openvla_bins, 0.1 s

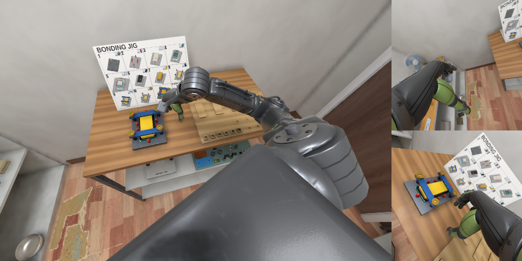R -85 -66 564, -1 55 83, -70 -60 39, 60, tips 15 9 124, 24 84 125, 7 84 125, -10 40 66, -21 39 60. L -523 47 96, 0 56 83, 60 67 -45, 96, tips 15 12 123, 21 -106 124, 4 -106 125, -13 -107 122, -28 -104 102. Base. Head -37 56. Camera 583, 0 -56 -83

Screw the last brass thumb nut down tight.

146 123 128 127 123 120 160 128 128 128 128 128 128 128 128 128 128 128 128 128 128 128 128 128 128 128 128 128 255 128 128 128 128 128 128 128 128 128 128 128 128 128 128 128 128 128 128 128 128
